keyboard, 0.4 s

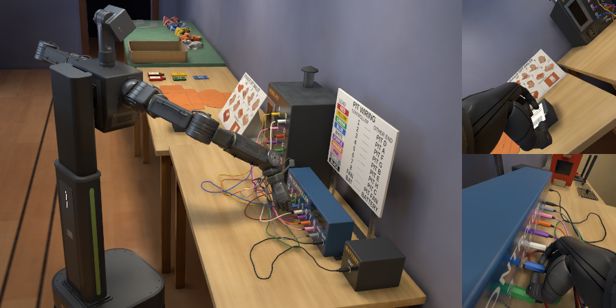R 278 957 1615, 44 87 22, 9 20 -98, 9, tips 16 24 90, 15 54 91, 6 37 60, -9 34 53, -18 33 48. L -406 833 2390, 34 94 8, -92 34 -21, 13, tips 14 -21 90, 14 -58 91, 5 -36 62, -8 -34 56, -18 -33 50. Base. Camera 994, 2 42 91, 100 -5 0

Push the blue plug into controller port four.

R> a7 s1 q4 l2 x6 thumb 0 5 0 index 1 -7 0 middle 0 0 1 ring 0 -1 1 little 0 0 3
